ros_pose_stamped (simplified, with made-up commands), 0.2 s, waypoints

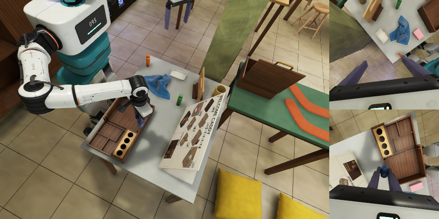R 512 -230 181, 0 1 -100, -88 47 0, 27. L 440 340 338, 0 0 -100, -50 -87 0, 128. Base. Camera 712 -567 935, -13 50 -86, 91 41 10
right_pose: {position: {x: 0.5120, y: -0.2302, z: 0.1813}, orientation: {x: -0.514, y: 0.858, z: 0.002, w: 0.003}}
right_gripper: {position: 0.0267}
left_pose: {position: {x: 0.4399, y: 0.3398, z: 0.3385}, orientation: {x: 0.966, y: -0.259, z: -0.001, w: 0.001}}
left_gripper: {position: 0.1280}
base: {forward: 0.0000, left: 0.0000, turn_left: 0.000}

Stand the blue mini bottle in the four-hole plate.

right_pose: {position: {x: 0.5013, y: -0.2834, z: 0.1875}, orientation: {x: -0.587, y: 0.810, z: -0.001, w: -0.001}}
right_gripper: {position: 0.0217}
left_pose: {position: {x: 0.4400, y: 0.3400, z: 0.3385}, orientation: {x: 0.966, y: -0.259, z: -0.001, w: 0.000}}
